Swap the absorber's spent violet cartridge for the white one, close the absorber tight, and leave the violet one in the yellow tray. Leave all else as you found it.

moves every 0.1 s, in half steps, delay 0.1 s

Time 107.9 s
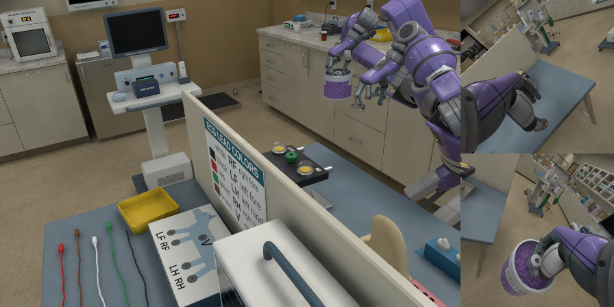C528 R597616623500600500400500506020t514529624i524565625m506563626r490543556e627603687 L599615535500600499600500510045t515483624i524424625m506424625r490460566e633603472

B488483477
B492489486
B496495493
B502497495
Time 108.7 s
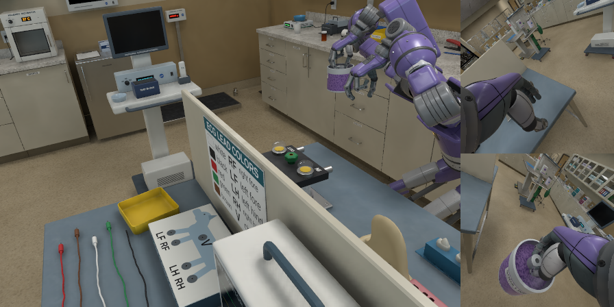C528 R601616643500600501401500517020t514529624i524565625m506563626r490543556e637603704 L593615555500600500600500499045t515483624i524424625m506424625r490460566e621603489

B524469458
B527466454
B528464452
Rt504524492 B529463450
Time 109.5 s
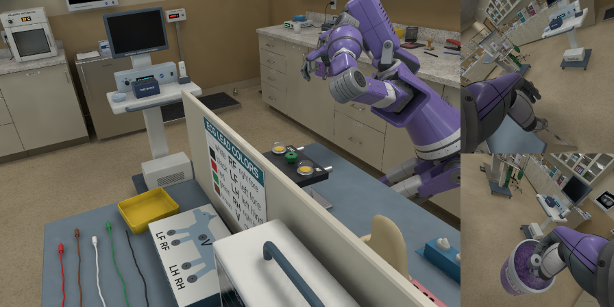C528 R601616699500600500410500543020t515529624i524565625m506563625r490543556e652603748 L569615618500600499596500472045t515483624i524424625m506424625r490460566e577603546

B518478470
B514483477
B508490486
hold
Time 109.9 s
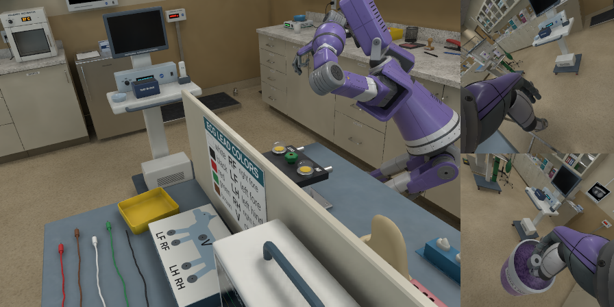C528 R603616714500600500413500550020t515529624i524565625m506563625r490543556e658603759 L566615635500600499594499465045t515483624i524424625m506424625r490460566e569603562

B503499502
B506498509
B511496515
B516494522
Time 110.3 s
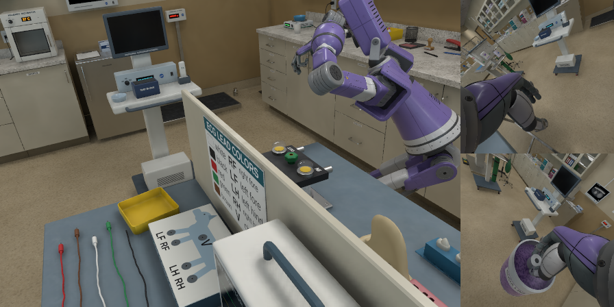C528 R600616714500600501412500548020t515529624i524565625m506563625r490543556e653603760 L564615634500600500594500467045t515483624i524424625m506424625r490460566e569603562

B521492528
B526491534
B530490539
B534488545
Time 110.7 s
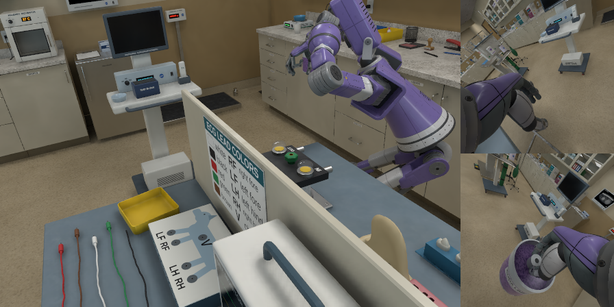C528 R584616714500600500408500539020t515529624i524565625m506563625r490543556e633603766 L556615631500600500597500477045t515483624i524424625m506424625r490460566e568603560

B538487551
Rt502524492m500490496 B541486556
B545485561
B549484566
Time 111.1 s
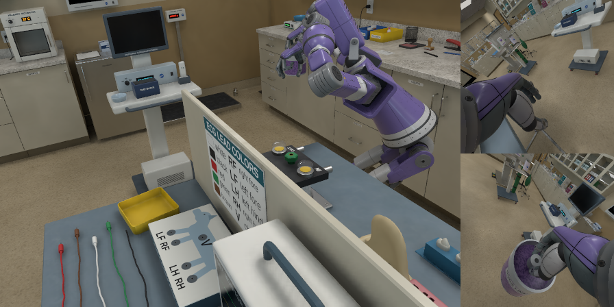C528 R558616711500600500403500523021t515529624i524565625m506563625r490543556e598603770 L545615625500600500600500493045t515483624i524424625m506424625r490460566e568603556

B553483570
B555483573
B558482577
B559482579
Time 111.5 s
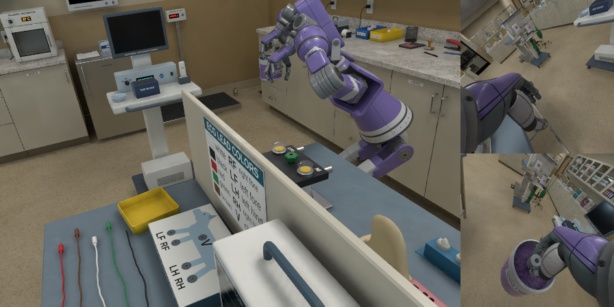C528 R525616701500600500400500502021t515529624i524565625m506563626r490543556e551603767 L531615613500600500599500515045t515483624i524424625m506424625r490460566e569603552

B561481581
B563481583
B563481584
B564480586
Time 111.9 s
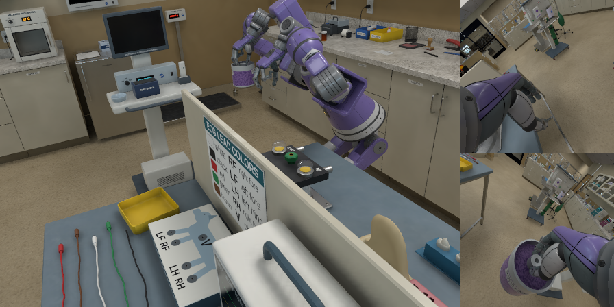C528 R491616681500600500403500477021t515529624i524565625m506563626r490543556e500603751 L519615597500600500592500539045t515483624i524424625m506424625r490460566e570603547

B564480585
R502496499 B565481586
B565481586
B563481585
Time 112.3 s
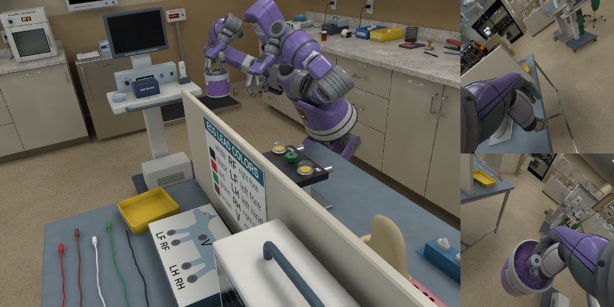C528 R463616651500600500412500453021t515529624i524565625m506563626r490543556e454603721 L510615577500600500579500561045t515483624i524424625m506424625r490460566e574603542

B562481583
B559481579
B559481579
B557482575
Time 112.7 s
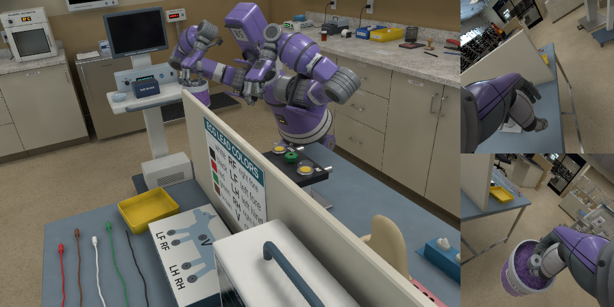C528 R444616618500600500426500433020t515529624i524565625m506563626r490543556e418603684 L508615558500600500562500578045t515483624i524424625m506424625r490460566e578603539

B555483573
B552484569
B547485563
B544486559
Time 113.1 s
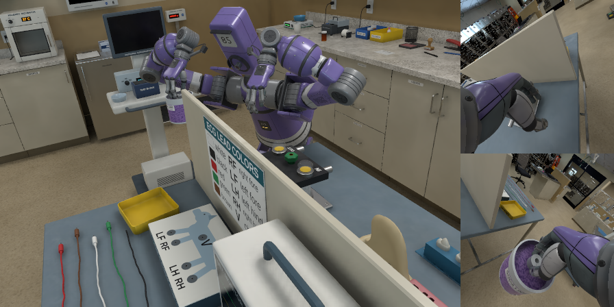C528 R434616586500600500442500419020t515529624i524565625m506563626r490543556e395603645 L509615540500600500544500590045t515483624i524424625m506424625r490460566e582603536

B540486555
B536487549
B533488545
B529490539
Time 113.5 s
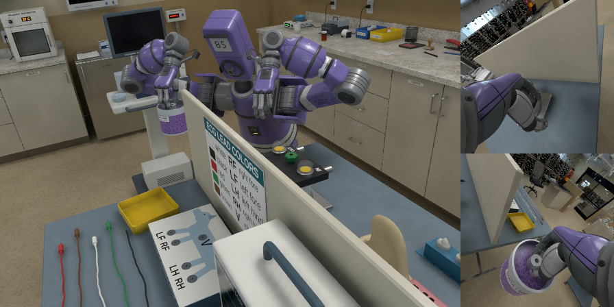C528 R431616562500600500455500411021t515529624i524565625m506563626r490543556e384603614 L513615528500600500530500595045t515483624i524424625m506424625r490460566e585603535

B524492533
B520493527
B515494521
B511496515
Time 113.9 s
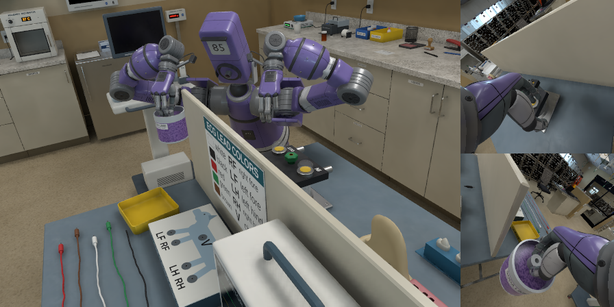C528 R432616548500600500462500407020t515529624i524565625m506563626r490543556e380603597 L516615522500600500522500598045t515483624i524424625m506424625r490460566e587603535

B506498508
hold
hold
hold
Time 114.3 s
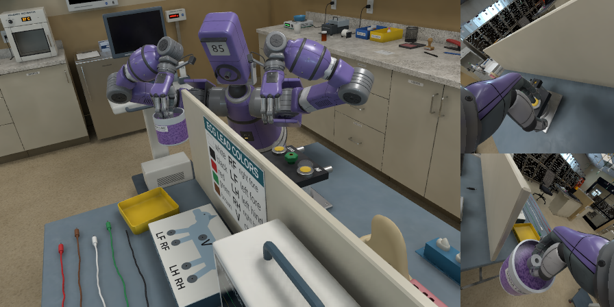C528 R432616546500600500464500407020t515529624i524565625m506563626r490543556e380603594 L516615521500600500521500598045t515483624i524424625m506424625r490460566e587603535

hold
hold
R496496481
R491496460500498500500t504524492
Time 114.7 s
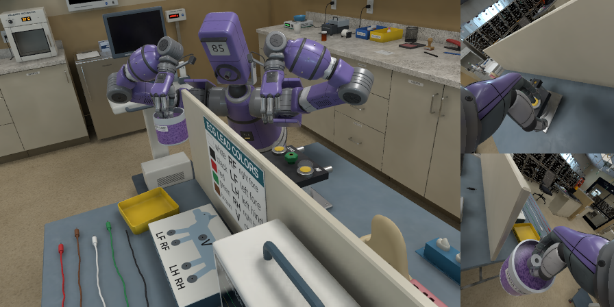C528 R432616545500600500464500407021t514529624i524565625m506563626r490543556e380604593 L516615521500600500521500598045t515483624i524424625m506424625r490460566e587603535

R486498434
R481498416500498500500
R480498404499496498500
R478498401499496498500e513506466
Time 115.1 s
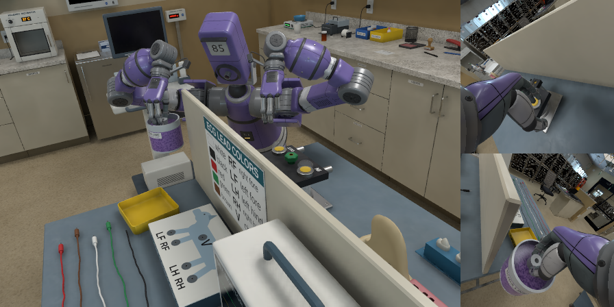C528 R428616528500600501466501406021t515529625i524565625m506563626r490543556e382606586 L516615521500600500521500598045t515483624i524424625m506424625r490460566e587603535

R478498401
R478498401498498501500
R478502398498496501500
R479506400497496499500
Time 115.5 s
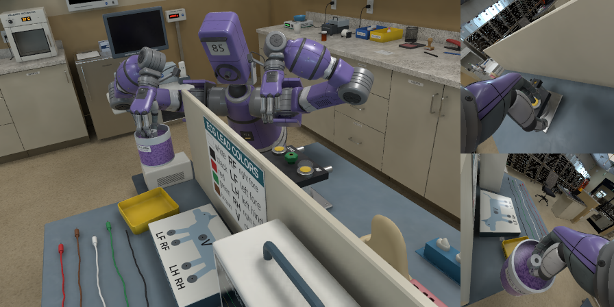C528 R423617506500600501468501405021t515529625i524565625m506563626r490543556e386607577 L516615521500600500521500598045t515483624i524424625m506424625r490460566e587603535

R479516403497496499500
R479528407499496498500
R483546419
R487560436497496499500
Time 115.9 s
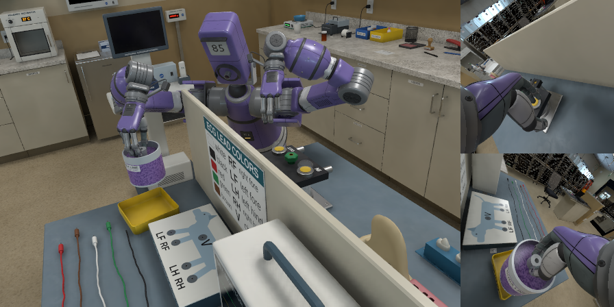C528 R418624487501600502470502405021t515529625i524565625m506563626r490543556e392610568 L516615521500600500521500598045t515483624i524424625m506424625r490460566e587603535

R492554464
R498540487
R501520497
R503504501
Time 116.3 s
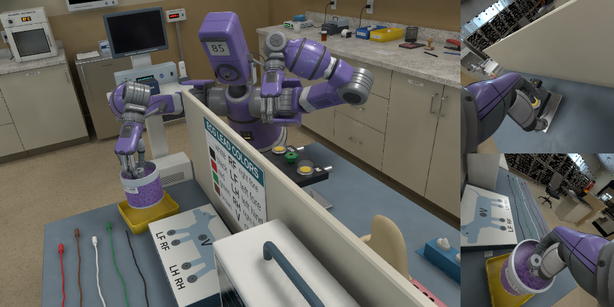C528 R417634481501600501472501404021t515529625i524565625m506563626r490543556e391615566 L516615521500600500521500598045t515483624i524424625m506424625r490460566e587603535

hold
hold
hold
hold
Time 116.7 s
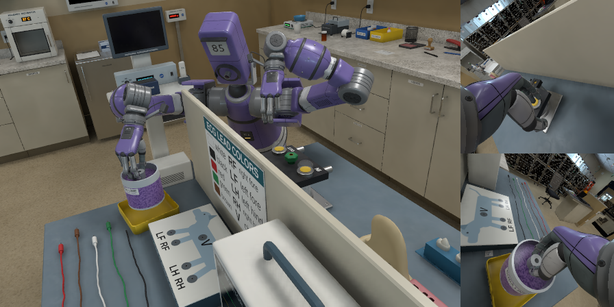C528 R417634482501600500472501404021t515529625i524565625m506563626r490543556e391616567 L516615521500600500521500598045t515483624i524424625m506424625r490460566e587603535

hold
R499494503
hold
R500494500
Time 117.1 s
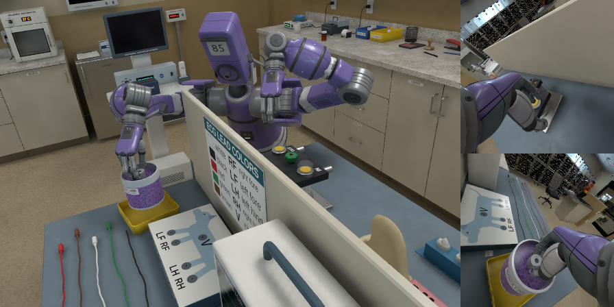C528 R417634482501600500472501404021t515529625i524565625m506563626r490543556e391615567 L516615521500600500521500598045t515483624i524424625m506424625r490460566e587603535

hold
hold
R499510503501500502500
R498526504
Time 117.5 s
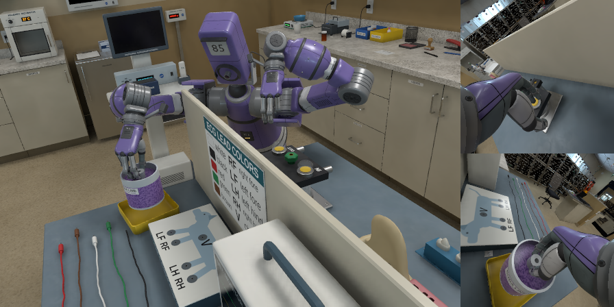C528 R417635482501600501472501404021t515529625i524565625m506563626r490543556e391616567 L516615521500600500521500598045t515483624i524424625m506424625r490460566e587603535

R498546504
R499554503
R501544502
R500528500
